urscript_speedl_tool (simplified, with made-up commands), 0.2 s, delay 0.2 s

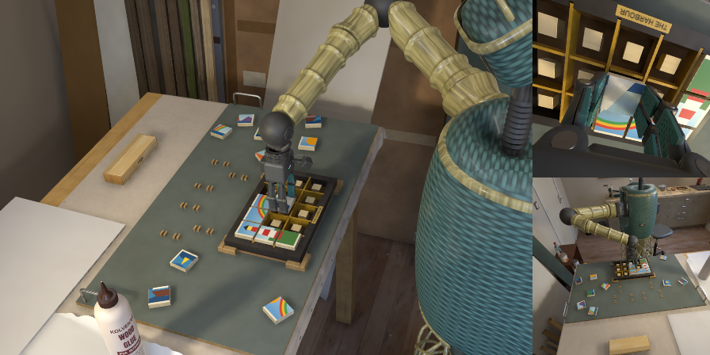R -38 1077 1225, 1 100 0, -37 0 -93, 51. Base. Camera 2073, -5 63 77, 100 8 0

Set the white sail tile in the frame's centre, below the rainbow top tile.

speedl(in_tool([0.003, -0.001, 0.019, 0.00, 0.00, 0.00]), a=5)
rq_move(151)
set_base([0.000, 0.000, 0.00])
